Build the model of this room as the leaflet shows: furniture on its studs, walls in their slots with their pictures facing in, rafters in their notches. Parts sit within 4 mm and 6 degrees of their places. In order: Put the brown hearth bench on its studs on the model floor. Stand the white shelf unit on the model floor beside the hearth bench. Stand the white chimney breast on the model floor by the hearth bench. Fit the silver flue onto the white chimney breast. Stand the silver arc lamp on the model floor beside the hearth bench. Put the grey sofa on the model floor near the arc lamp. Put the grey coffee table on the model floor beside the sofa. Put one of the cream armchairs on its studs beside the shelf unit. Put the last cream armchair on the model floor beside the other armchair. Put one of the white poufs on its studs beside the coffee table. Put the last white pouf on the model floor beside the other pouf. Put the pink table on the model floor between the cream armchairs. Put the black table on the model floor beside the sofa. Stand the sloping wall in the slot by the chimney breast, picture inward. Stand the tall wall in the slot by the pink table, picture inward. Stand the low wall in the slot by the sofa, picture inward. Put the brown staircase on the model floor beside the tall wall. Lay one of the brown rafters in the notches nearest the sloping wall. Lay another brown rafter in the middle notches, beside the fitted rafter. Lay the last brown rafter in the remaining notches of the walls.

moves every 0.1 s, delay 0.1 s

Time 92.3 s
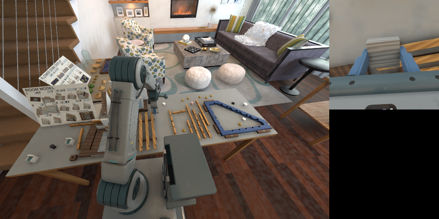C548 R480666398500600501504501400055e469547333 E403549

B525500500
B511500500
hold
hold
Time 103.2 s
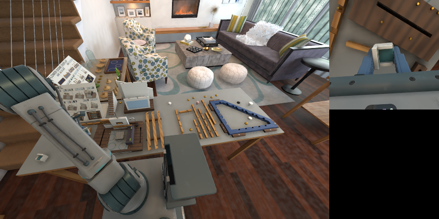C548 R372664346511598513574501433033e418540306 E403549

R538497511502465500500
R538500512503465499500
R536504512504465499500
R533512511504468499500
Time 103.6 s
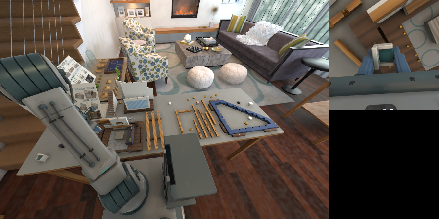C548 R388663351502598521598502479033e429534307 E403549

R528519509504474498500
R517522505503484498500
R506519501
R502511500500499500500
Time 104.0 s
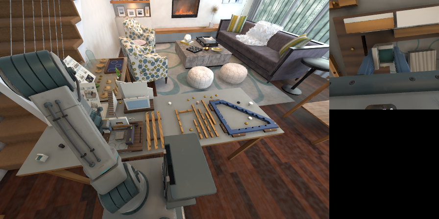C548 R398671354497597526599500511033e427537309 E403549

hold
R500500500
hold
hold
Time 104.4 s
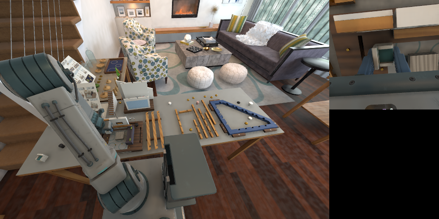C548 R398673354496597526599501512033e426537310 E403549

R500502500
R500504500
R500505500501499500500
R500504500
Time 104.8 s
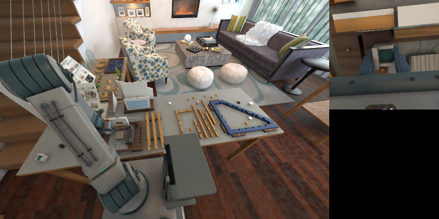C548 R398674354496597526599501512033e424538309 E403549

R500504500
R500504500
R500505500
R500505500
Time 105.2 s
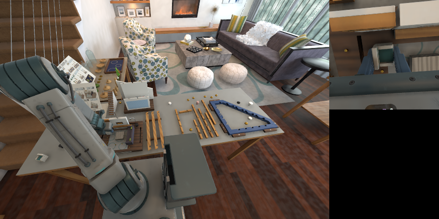C548 R398676354496596526599501512033e422539309 E403549

hold
hold
R500500500
hold
hold
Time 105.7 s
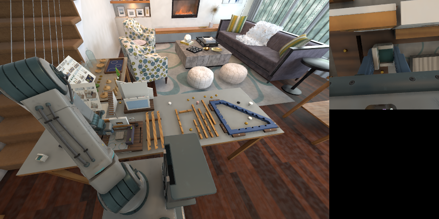C548 R398677354496596526599501512033e421539309 E403549

hold
R500500500500500500522
hold
hold
hold
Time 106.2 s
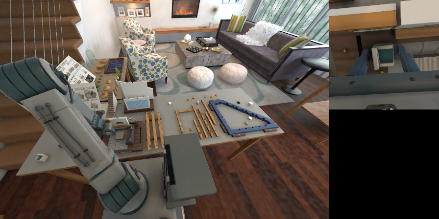C548 R398677354496596526599501512055e421539309 E403549

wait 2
R500489500
R500477500
R501461500
R498450499
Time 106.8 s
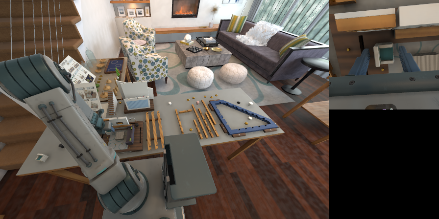C548 R398670354496596526599501512055e431534307 E403549

R488448494499501500500
R475456488497502500507
R459478482496502500500
R449498477496503500500
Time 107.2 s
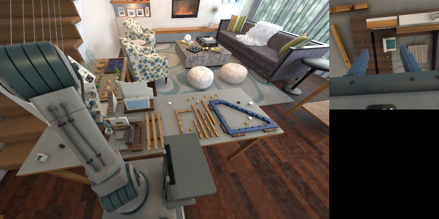C548 R391650351496597525599501510062e440528301 E403549

R444510474495503500500
R443512473495503500500
R444512474495503501500
R444512474496503501500
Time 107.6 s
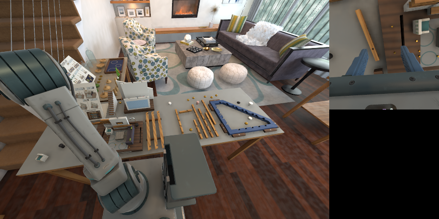C548 R367653339498598518600501506062e425535305 E403549

R444512474496503500500
R444512474495503500500
R445512475495504501500
R445512474496504501500
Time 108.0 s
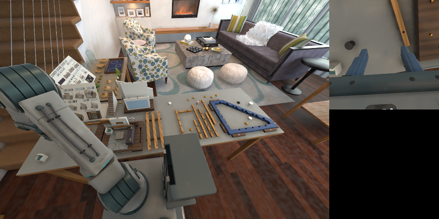C548 R344659328498599511600502501062e410545307 E403549

R444512473496503500500
R444512474496503500500
R446511476496503500500
R449510476496503501500
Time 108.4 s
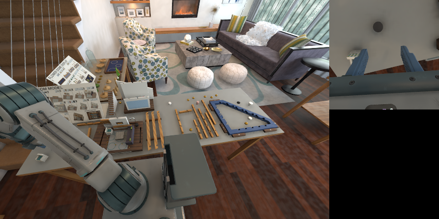C548 R320664316499600505600501495062e393560305 E403549

R459509480496503501500
R471507487
R485503494
hold
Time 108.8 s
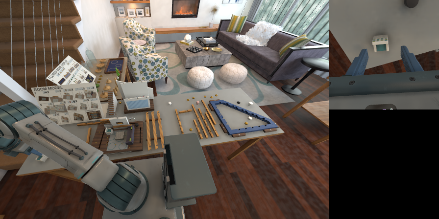C548 R305667309499600500600501492062e385571302 E403549

hold
hold
hold
hold
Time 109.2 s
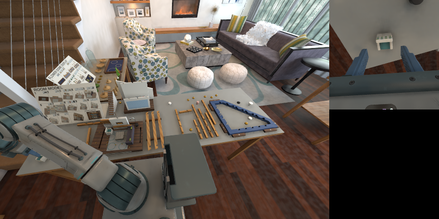C548 R304667309499600501600501492062e385570302 E403549

R500500500500508500497
R500500500500517500497
R500500500500525500500
R500500499500530500500
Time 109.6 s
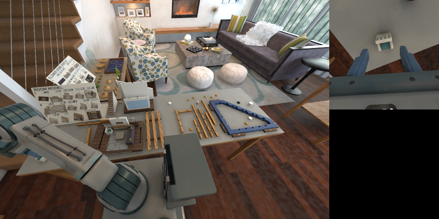C548 R304667309499600501595501470059e384570301 E403549

R500500500500533500500
R500500500500533500500
R500500500500533500500
R500500500500533500500
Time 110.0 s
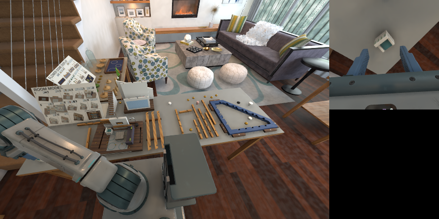C548 R304667308499600501570501429059e383569297 E403549

R501499499500533500500
R501499500499533500500
R500500500499533500500
R500502500500532500500
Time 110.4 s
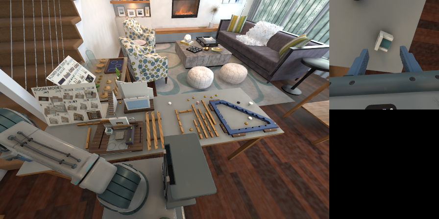C548 R305667308499600500528500404059e382568293 E403549

R500508499500530500500
R501516500500526500500
R500527500500515500500
R500533500500505500500
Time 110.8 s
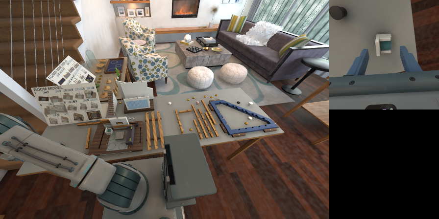C548 R305674308499600500493500400059e380571291 E403549

R500529500
R500520500500500500460
R500509500500500500460
R501503500500500500460
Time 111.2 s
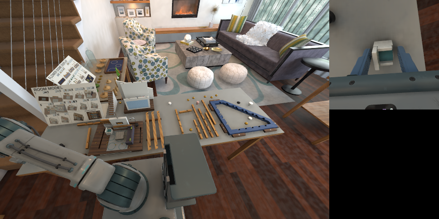C548 R305683308499600500492500400033e378577292 E403549

R500500500500499500490
R500500500500499500490
R500500500500500500490
hold
hold
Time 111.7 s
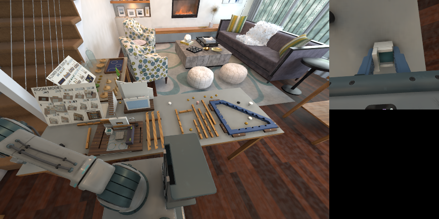C548 R305683308499600500492500400033e378577291 E403549

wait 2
R500491500
R503480501500499500500
R514467503500493500500e517471506
R528462507500486500500
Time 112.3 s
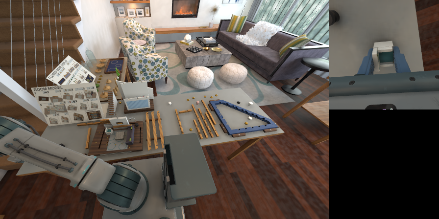C548 R307676309499600500496500400033e381570292 E403549

R543466511500478500500
R554477512500471499500
R560487514500468499500
R563493515500467499500
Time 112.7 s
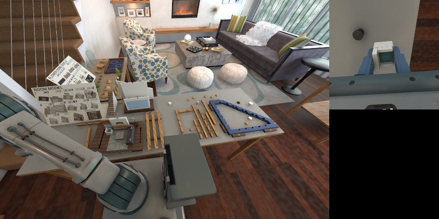C548 R328665314499600500535501406033e397552298 E403549

R563497515500467500500
R563497514500467500500
R563497514500467499500
R562497515500467499500
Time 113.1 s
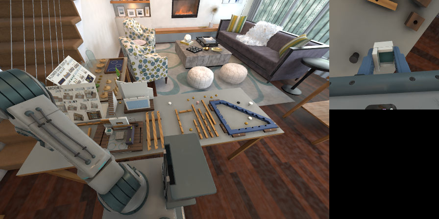C548 R355663321499600501575502434033e414541304 E403549

R562498515499467499500
R563498515499468499500
R563500515500468500500
R561504514500468500500
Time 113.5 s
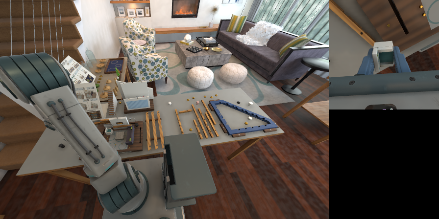C548 R381663328499600500597501476033e432534308 E403549

R554513513500471500500
R544520511500476500500
R527522506500485499500
R511519502500494499500
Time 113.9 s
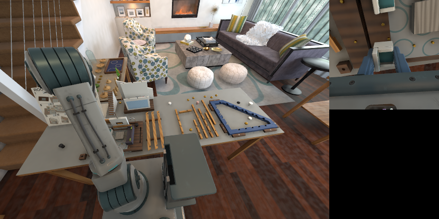C548 R400670332499600500599501510033e440535314 E403549

R502512500
R500504501501500500500
hold
hold
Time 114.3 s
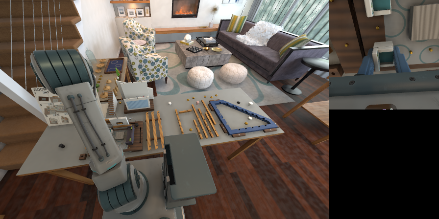C548 R401673333499600501599501512033e438536315 E403549

R500500500
R500502500
R500504500
R500505500
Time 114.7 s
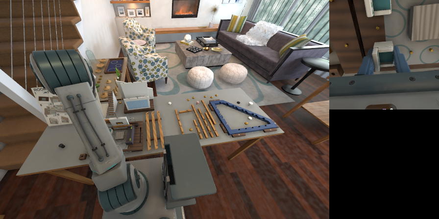C548 R401674333499600501599501512033e437536316 E403549

R500505500
R500504500
R500504500
R500504500
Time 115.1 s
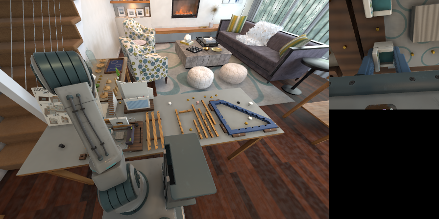C548 R401676333499600501599501512033e436538317 E403549

R500504500
R500503500
hold
hold
R500500500
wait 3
R500500500500500500522
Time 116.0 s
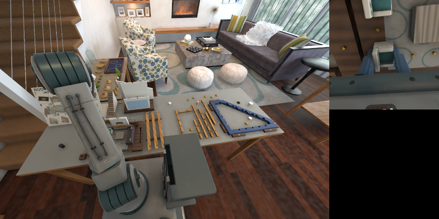C548 R401677333499600501599501512033e436538317 E403549

hold
hold
hold
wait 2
R500494500
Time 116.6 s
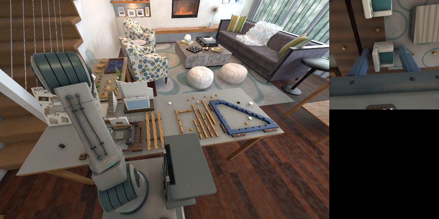C548 R401677333499600501599501512055e436538317 E403549

R500486500
R500475500
R500467500
R500467500
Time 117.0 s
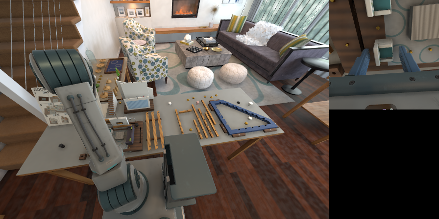C548 R401669333499600501599501512055e442533311 E403549

R500474499
R500485500
R500495500
hold
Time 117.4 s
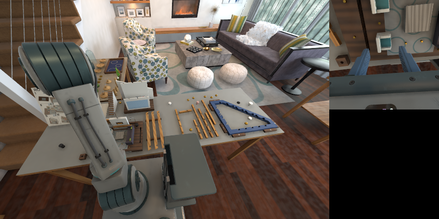C548 R401659333499600501599501512055e447529307 E403549

hold
B498500500
B492500500
B483500500
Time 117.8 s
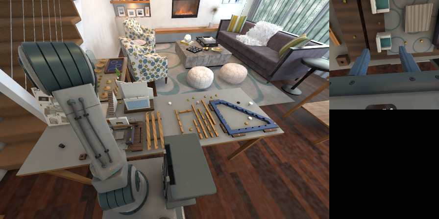C548 R401660333499600501599501512055e447529307 E403549

B473500499
B464500499
B456500499
B449500499
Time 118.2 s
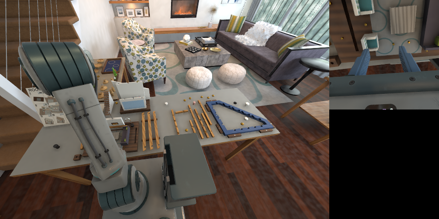C548 R401660333499600501599500512055e449529307 E403549

B442500499
B437500499
B433500499
B431500499
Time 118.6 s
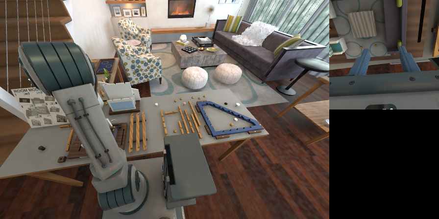C548 R401660333499600501599501512055e450529307 E403549

B430500499
B429500499
B430500499
B433500499
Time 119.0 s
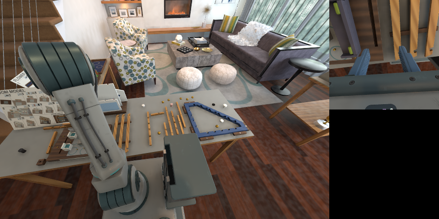C548 R401660333499600501599501512055e450529307 E403549

B436500499
B441500499
B447500499
B454500500
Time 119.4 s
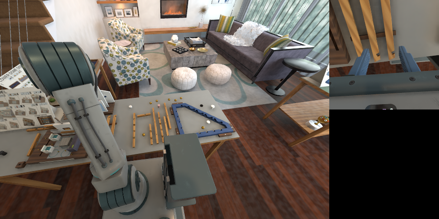C548 R401659333499600501599501512055e449529307 E403549

B461500500
B470500500
B479500500
B488500500
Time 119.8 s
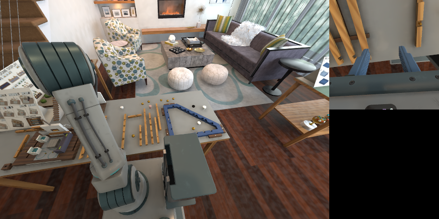C548 R401659333499600501599501512055e447529307 E403549

hold
hold
hold
hold
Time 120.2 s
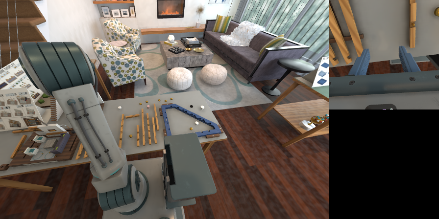C548 R401660333499600501599501512055e447529307 E403549

hold
R512500506500504500500
R525501512500509500500
R540501519500513500500
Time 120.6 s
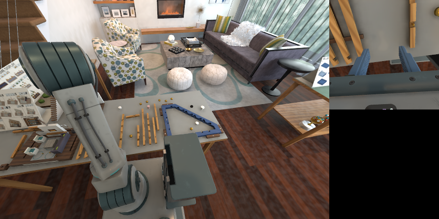C548 R404660335499600501600500508055e449529306 E403549

R550502523500516500500
R556502524500519500500
R557501523500519500500
R558501521500519500500
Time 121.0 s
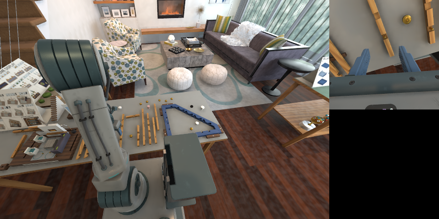C548 R425660345499600501599501483055e458528306 E403549

R559502520500519500500
R559502519500519500500
R559502519500519499500
R559501518500519499500
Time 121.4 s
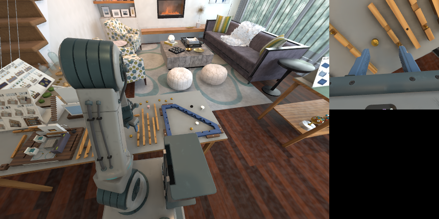C548 R451661353499600501590501456055e468529307 E403549

R560501516500519499500
R560502515500519500500
R560502514501519500500
R560502513500519500500
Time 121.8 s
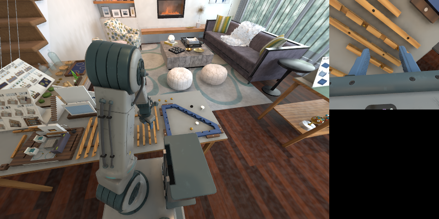C548 R477662361499600501574501433055e479531310 E403549

R561501513500519499500
R561502513500519499500
R560502513500519499500
R560502513500519500500
